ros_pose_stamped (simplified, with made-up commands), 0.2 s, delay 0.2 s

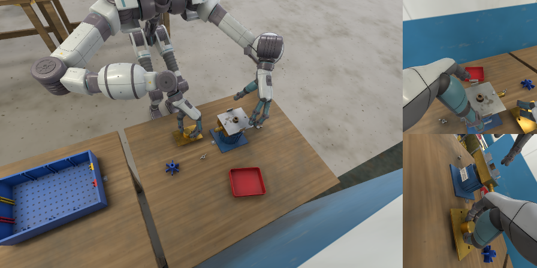R 766 -152 49, 30 -28 -91, 74 68 4, 31, tips 21 33 153, 34 83 155, 9 84 154. L 855 69 205, -2 -42 -91, -100 6 0, 119, tips 22 14 152, 34 -124 155, 9 -130 155. Base. Camera 1182 -387 823, -41 32 -85, 47 88 10
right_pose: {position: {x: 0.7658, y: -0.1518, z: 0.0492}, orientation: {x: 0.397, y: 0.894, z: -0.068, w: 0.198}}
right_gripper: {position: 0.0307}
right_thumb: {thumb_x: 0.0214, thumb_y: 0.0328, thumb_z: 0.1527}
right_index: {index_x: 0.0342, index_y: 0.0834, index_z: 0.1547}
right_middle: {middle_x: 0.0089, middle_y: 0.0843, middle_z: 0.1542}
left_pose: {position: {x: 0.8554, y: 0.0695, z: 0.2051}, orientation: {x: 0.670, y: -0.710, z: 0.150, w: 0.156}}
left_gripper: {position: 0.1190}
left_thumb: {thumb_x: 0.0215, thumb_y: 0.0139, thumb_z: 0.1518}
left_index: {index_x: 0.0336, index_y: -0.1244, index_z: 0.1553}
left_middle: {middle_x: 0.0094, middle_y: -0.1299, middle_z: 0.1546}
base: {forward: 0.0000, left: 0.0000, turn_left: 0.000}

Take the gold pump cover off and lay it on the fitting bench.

right_pose: {position: {x: 0.7654, y: -0.1513, z: 0.0285}, orientation: {x: 0.396, y: 0.894, z: -0.067, w: 0.199}}
right_gripper: {position: 0.0158}
right_thumb: {thumb_x: 0.0225, thumb_y: 0.0600, thumb_z: 0.1438}
right_index: {index_x: 0.0325, index_y: 0.0695, index_z: 0.1506}
right_middle: {middle_x: 0.0083, middle_y: 0.0711, middle_z: 0.1491}
left_pose: {position: {x: 0.8552, y: 0.0397, z: 0.2028}, orientation: {x: 0.670, y: -0.710, z: 0.151, w: 0.156}}
left_thumb: {thumb_x: 0.0218, thumb_y: 0.0140, thumb_z: 0.1517}
left_index: {index_x: 0.0339, index_y: -0.1290, index_z: 0.1537}
left_middle: {middle_x: 0.0093, middle_y: -0.1302, middle_z: 0.1546}
base: {forward: -0.0001, left: 0.0000, turn_left: 0.000}
